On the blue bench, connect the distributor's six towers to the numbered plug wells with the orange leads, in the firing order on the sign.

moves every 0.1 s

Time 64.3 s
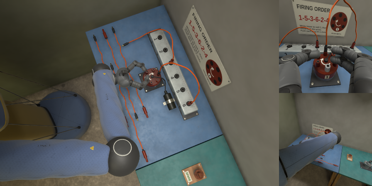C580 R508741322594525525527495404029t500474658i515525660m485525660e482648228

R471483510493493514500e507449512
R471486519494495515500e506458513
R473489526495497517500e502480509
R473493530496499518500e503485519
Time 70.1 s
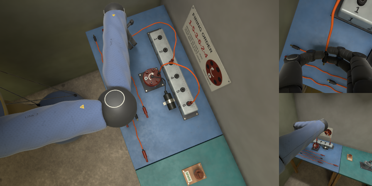C580 R481754377516597520566504425005t500486657i515513659m485514660e480632264

R504455480512500487500t500520488i500483491m500482490e511477450
R506456477511503486500t500520487e508479454
R508460473510505486500i500483490m500481490e506483456
R509466469509506486500e504487459
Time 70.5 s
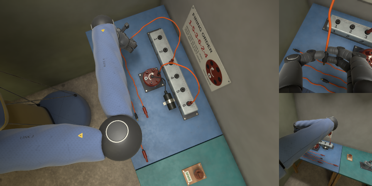C580 R485735367537586534563503423005t500486658i515513660m485514660e483622243

R511474466507507485500
R512482465506508484500
R513488467505509484500
R514495467504509484500
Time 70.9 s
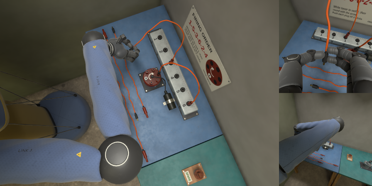C580 R491728351560572536554497416005t500486658i515513660m485514660e484619231

R514500469504509483500
R515502471504509483500
R516505474504508483500
R517506477504508482500
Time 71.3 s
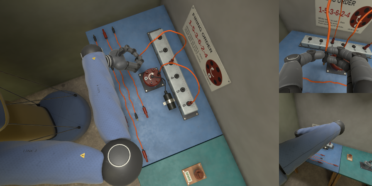C580 R499728339579552532542491410005t500486658i515513660m485514660e484625228

R517508480504508482500e500534502
R518509484505507482500e497531502
R519511488505507482500e498527509
R520512492505507482500e498524518
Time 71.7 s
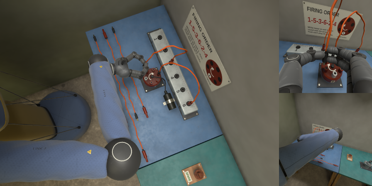C580 R509732332593527526530489405005t500486658i515513660m485514660e483640227

R520511496505506482500
R519513499505506483500
R519514502505505486500
R519516502504503489500
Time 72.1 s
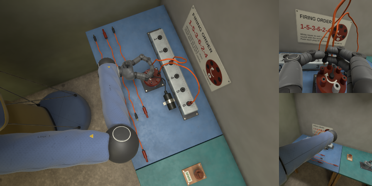C580 R519737331598504520520491402005t500486658i515513660m485514660e481649237

R514512502502501494500
R509509502
R504504501500501500500t500519488i500484491m500482490
Rt500516490i500486493m500485492
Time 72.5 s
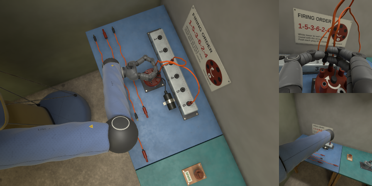C580 R523741332598500519519491402005t500486658i515513660m485514660e481650244

Rt500514491i500488493m500486493
hold
R498499501
hold
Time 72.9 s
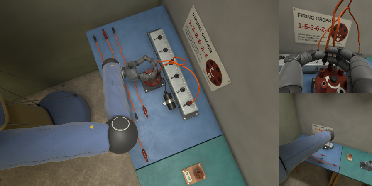C580 R522741332598500519519491402005t500486658i515513660m485514660e481650244

hold
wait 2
R495500501499500500500
R493502501498500501500
R493503501497500502500
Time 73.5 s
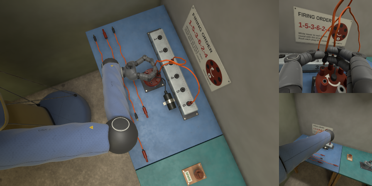C580 R521742332598501519519490402005t500486658i515513660m485514660e480651243

R494503501
R495503501499500501500
R497503501
R501504501
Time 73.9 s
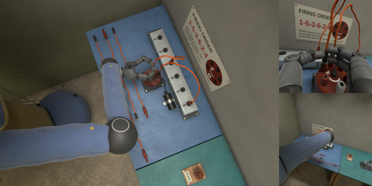C580 R520744332598503518519488402005t500486658i515513660m485514660e480653243

R503505500
R501504500
R499505500t500516490i500486492m500484492
Rt500518488i500484490m500483490
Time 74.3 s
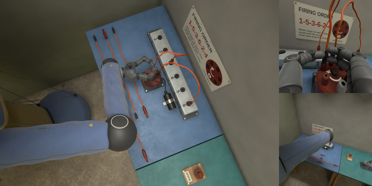C580 R521746332598503519519488402005t500486658i515513660m485514660e480653246

R499502500t500520486i500482489m500481489
Rt500520487
hold
hold
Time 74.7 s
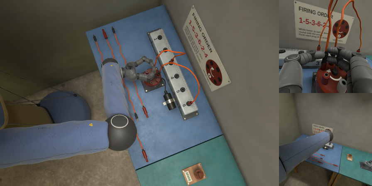C580 R521746332598503519519488402005t500486658i515513660m485514660e480653246

R499504500
R498508500
R498510500
R498512500
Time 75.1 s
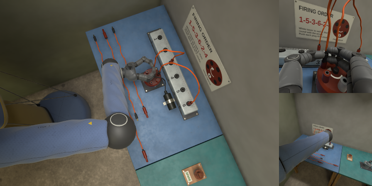C580 R521748332598503519519489402005t500486658i515513660m485514660e479654247

R498512500
R498515500
hold
hold
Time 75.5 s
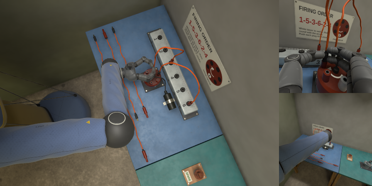C580 R520748332598503519519489402005t500487658i515513660m485515660e479654248

R499509499
R499505499
R499504499
hold
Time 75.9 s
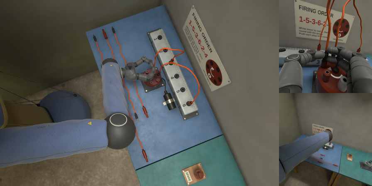C580 R520748332598504519519488402005t500486658i515513660m485514660e479654247

hold
hold
hold
hold
R498509500
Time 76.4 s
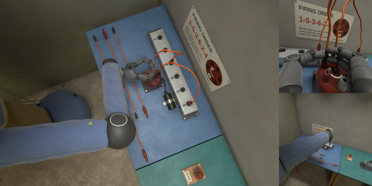C580 R520748332598503519519488402005t500486658i515513660m485514660e479654247

R498514500
R498518500
R498522500
R498523500
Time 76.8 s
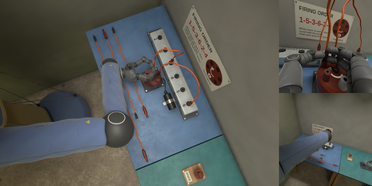C580 R520748332598502519519489402005t500487658i515514660m485515660e479654249

R498520500
R502501501500500500500
hold
R501503502
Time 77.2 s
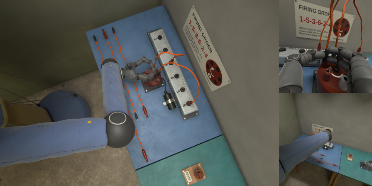C580 R521749332598503519519489402005t500487658i515514659m485515660e479654248

hold
hold
hold
hold
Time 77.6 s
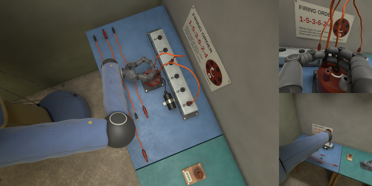C580 R520749332598503519519489402005t500487658i515514659m485515660e479654248

hold
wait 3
Ri500482490
Rt500515490i500486493m500485493
Rt500503496i500497497m500496497
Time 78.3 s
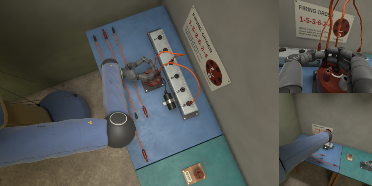C580 R520749332598503519519489402005t500487658i515514660m485515660e479654248

Rt500492501i500506500m500505500
Rt500490502i500508501m500507501
Rt500490502i500508501m500507501
Rt500495500i500506501m500505501
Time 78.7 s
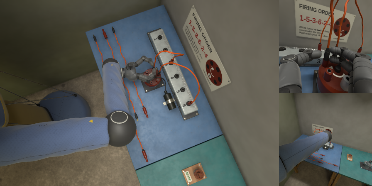C580 R521750333598503519519489402023t500477659i515522660m485523660e479655249

Rt500499499
R498498499i500499500
R498496500t500501500
R499494500m500499500
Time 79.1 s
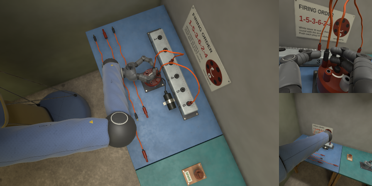C580 R521749333598503519519489402024t500477658i515522660m485524660e479655248

Rm500498500
hold
R498498501
R498498501
Rt500502500i500498500m500497500
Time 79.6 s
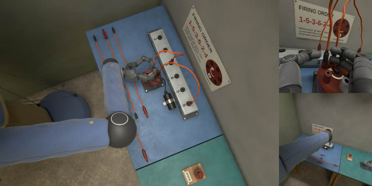C580 R521748333598503519519489402022t500477658i515522660m485522660e479654248

Rt500504500i500495500m500495500
Rm500495500
Rt500504500i500495500m500495500
Rt500503500i500495500m500500499
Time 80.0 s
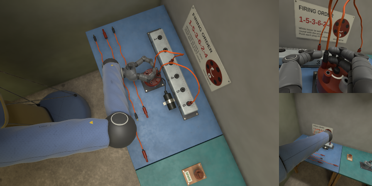C580 R521748333598503519519489402013t500482658i515517660m485517661e479654248

Rt500503500i500495500m500500499
Rt500503500i500501500
Rt500501499i500498499m500497499
Rt500509494i500491495m500490496
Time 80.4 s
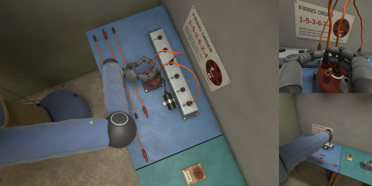C580 R521748333598502519519489402011t500484658i515516660m485518660e479654248

Rt500516489i500484491m500484492
Rt500519487i500482490m500482490
hold
Ri500483491m500483491
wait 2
R497503501
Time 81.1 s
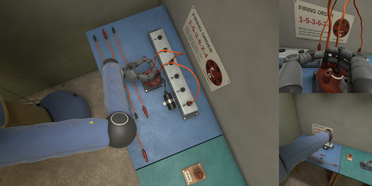C580 R521748333598502519519489402007t500485657i515514659m485516659e479654248

R497507501
R497511501
R498515501
R498519500
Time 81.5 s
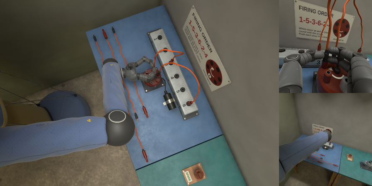C580 R521749333598502519519489402007t500486657i515515659m485516659e479654250

R497523500
R497523500
R497519500
R497510500
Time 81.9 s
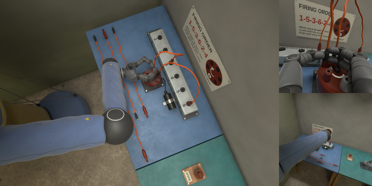C580 R521750333598503519519488403007t500487656i515516660m485516660e479653251

R497502500
R498501500
R497501500
hold
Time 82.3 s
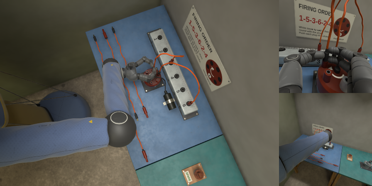C580 R521749333598504519519489402007t500487656i515515660m485516660e479654249

hold
Rt500515491i500483491m500484492
Rt500506497i500492496m500492496
Rt500495501i500502499m500502499
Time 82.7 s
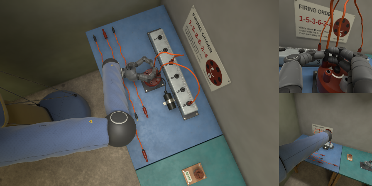C580 R521749333598503519519489402008t500486657i515516660m485517660e479654249

Rt500491502i500506500m500505500
Rt500490502i500506500m500505500
Rt500493502i500505501m500504501
Rt500498500i500502500m500503500
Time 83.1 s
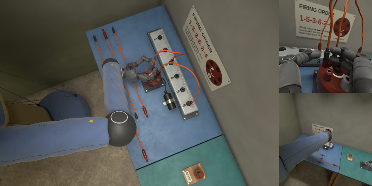C580 R521750333598503519519488403024t500476659i515522660m485523660e479655249

Rm500502500
R498498500t500501500m500501500
R498495500
R498495501m500499500
hold
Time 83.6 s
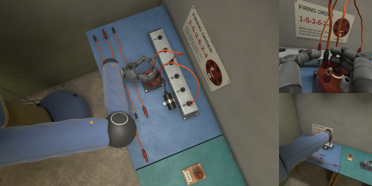C580 R521749333598503519519489402024t500477659i515522660m485523660e479655248

R498498501m500498500
hold
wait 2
Rt500504500i500496500m500496500
Rt500505500i500495500m500495500
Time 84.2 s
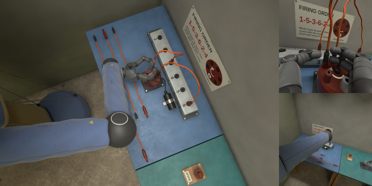C580 R521749333598503519519489402019t500479659i515520660m485520660e479655248

Ri500495500m500495500
Rt500503500i500495500m500501500
Rt500503500i500495500m500501500
Rt500503500i500501500
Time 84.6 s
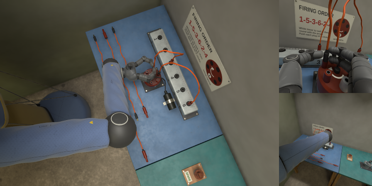C580 R521749333598503519519489402013t500483659i515517661m485519660e479655248

Rt500504500
Rt500504500
Rt500502498i500495498m500496498
Rt500509493i500488495m500489495
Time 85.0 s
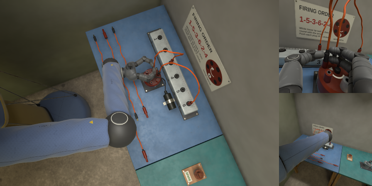C580 R521749333598502519519489402010t500486658i515517660m485519660e479655248

Rt500516488i500482491m500483491
Rt500518487i500481490m500482491
hold
Rt500518488
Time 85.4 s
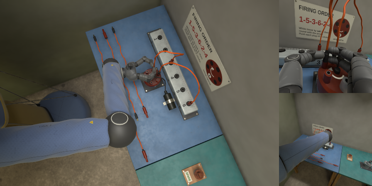C580 R521749333598502519519489402007t500487657i515515660m485517659e479655248

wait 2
R498503500
R498508500
R497512500
R497516500
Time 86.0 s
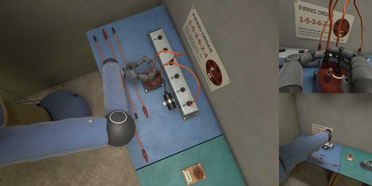C580 R521749333598502519519489402007t500487657i515516660m485517659e479655249

R498520500
R497524500
R497524500
R497521500
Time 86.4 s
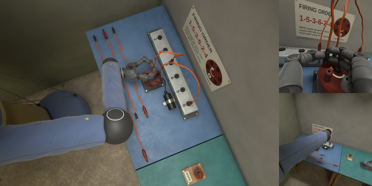C580 R521750333598503519519488403007t500488657i515517660m485518660e479654252

R497512499
R497502499
R497501500
R497501500
